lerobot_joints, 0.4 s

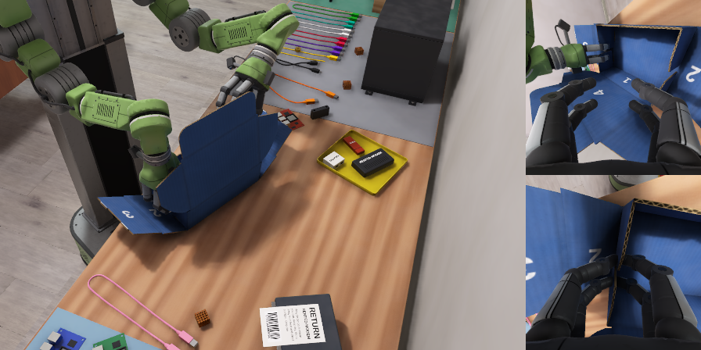R joints -8 -10 57 61 52 -136 -41, 499 -137 46, 2 1 -100, -17 98 1, 0, tips 19 2 141, 18 14 144, -18 6 141, -18 -6 141. L joints 11 -15 59 74 104 -135 -25, 501 80 184, 16 -76 -63, 0 64 -77, 50, tips 19 33 147, 18 -33 147, -18 -33 147, -18 33 147. Torso joints 755. Base. Camera 1150 -503 891, -47 51 -72, 71 70 3
{"right_j1.pos": -7.8, "right_j2.pos": -9.9, "right_j3.pos": 56.6, "right_j4.pos": 61.3, "right_j5.pos": 51.7, "right_j6.pos": -136.3, "right_j7.pos": -40.9, "right_grip.pos": 0, "right_thumb_x.pos": 18.6, "right_thumb_y.pos": 1.8, "right_thumb_z.pos": 141.4, "right_index_x.pos": 18.4, "right_index_y.pos": 14.0, "right_index_z.pos": 144.1, "right_middle_x.pos": -18.4, "right_middle_y.pos": 6.0, "right_middle_z.pos": 141.4, "right_ring_x.pos": -18.4, "right_ring_y.pos": -6.5, "right_ring_z.pos": 141.4, "left_j1.pos": 10.7, "left_j2.pos": -14.8, "left_j3.pos": 58.9, "left_j4.pos": 73.5, "left_j5.pos": 103.7, "left_j6.pos": -134.7, "left_j7.pos": -24.7, "left_grip.pos": 39, "left_thumb_x.pos": 18.6, "left_thumb_y.pos": 33.0, "left_thumb_z.pos": 146.8, "left_index_x.pos": 18.4, "left_index_y.pos": -32.5, "left_index_z.pos": 146.8, "left_middle_x.pos": -18.4, "left_middle_y.pos": -32.5, "left_middle_z.pos": 146.7, "left_ring_x.pos": -18.4, "left_ring_y.pos": 33.2, "left_ring_z.pos": 146.5, "t1.pos": 755.4, "forward.pos": 0.0, "left.pos": 0.0, "turn_left.pos": 0.0}

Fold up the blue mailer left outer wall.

{"right_j1.pos": -7.9, "right_j2.pos": -9.4, "right_j3.pos": 55.0, "right_j4.pos": 61.2, "right_j5.pos": 50.5, "right_j6.pos": -134.9, "right_j7.pos": -41.9, "right_grip.pos": 0, "right_thumb_x.pos": 18.4, "right_thumb_y.pos": 20.2, "right_thumb_z.pos": 128.5, "right_index_x.pos": 18.4, "right_index_y.pos": -22.4, "right_index_z.pos": 121.5, "right_middle_x.pos": -18.4, "right_middle_y.pos": -21.9, "right_middle_z.pos": 123.5, "right_ring_x.pos": -18.4, "right_ring_y.pos": 21.5, "right_ring_z.pos": 122.7, "left_j1.pos": 6.0, "left_j2.pos": -4.2, "left_j3.pos": 49.4, "left_j4.pos": 70.6, "left_j5.pos": 90.1, "left_j6.pos": -118.3, "left_j7.pos": -33.9, "left_grip.pos": 39, "left_thumb_x.pos": 18.6, "left_thumb_y.pos": 33.1, "left_thumb_z.pos": 147.0, "left_index_x.pos": 18.4, "left_index_y.pos": -32.3, "left_index_z.pos": 146.9, "left_middle_x.pos": -18.4, "left_middle_y.pos": -32.4, "left_middle_z.pos": 146.6, "left_ring_x.pos": -18.4, "left_ring_y.pos": 32.3, "left_ring_z.pos": 146.7, "t1.pos": 754.8, "forward.pos": 0.1, "left.pos": -0.1, "turn_left.pos": 0.0}
